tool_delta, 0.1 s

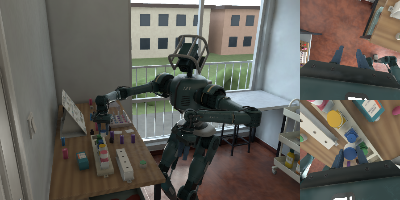R -282 683 1391, 0 100 0, -98 0 19, 36. L 167 656 1079, -16 97 -21, -39 13 91, 40. Base. Camera 853, 0 32 95, 100 -1 0

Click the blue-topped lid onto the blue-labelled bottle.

R504511502499500503488 L500500500 B500500500
